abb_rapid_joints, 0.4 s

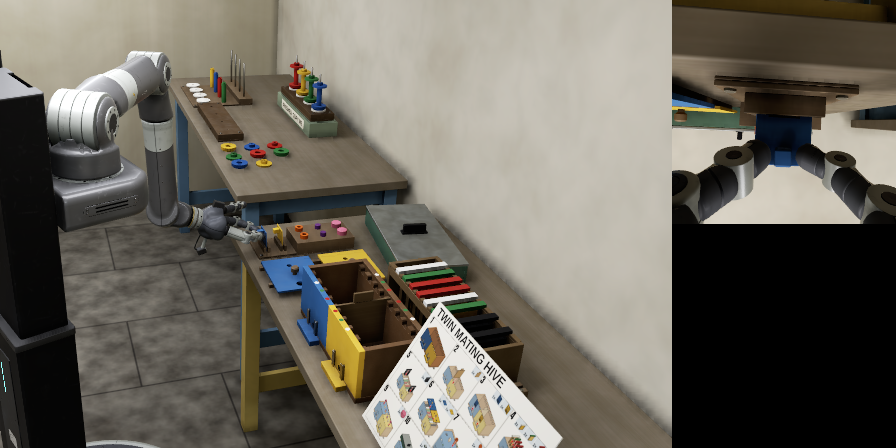R joints -43 85 -2 96 83 -80 -66, 629 200 63, 89 -29 -36, 31 95 -1, 19, tips 0 -23 176, 30 125 157, 0 20 178, -30 125 157. Torso joints 931. Base. Camera -535 -1441 1083, 60 67 -44, 76 -64 6
MoveAbsJ [-43.2,84.5,-2.2,95.6,83.1,-79.6,-66.5], vmax, fine, tool0;
g_MoveTo 19.0;
Set_thumb [0.0,-22.6,175.9];
Set_index [30.3,124.6,156.7];
Set_middle [0.0,19.7,178.3];
Set_ring [-30.3,124.8,156.9];
Set_torso [930.7];
Set_base [0.0,0.0,0.0];

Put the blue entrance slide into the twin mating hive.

MoveAbsJ [-43.1,84.5,-2.2,95.5,83.1,-79.5,-66.6], vmax, fine, tool0;
g_MoveTo 0.0;
Set_thumb [0.0,-16.2,175.9];
Set_index [30.3,124.2,156.8];
Set_middle [0.0,10.8,177.5];
Set_ring [-30.3,124.2,156.6];
